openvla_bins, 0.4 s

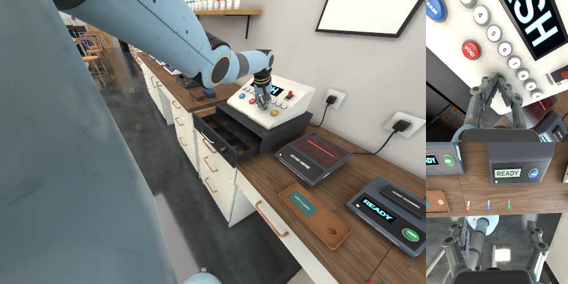R 506 269 137, 0 76 65, 50 57 -66, 104. L 246 -176 714, 30 52 80, 95 -11 -29, 0. Camera 513, 0 -76 -66

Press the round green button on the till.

128 128 128 128 128 128 255 125 126 124 128 127 127 0
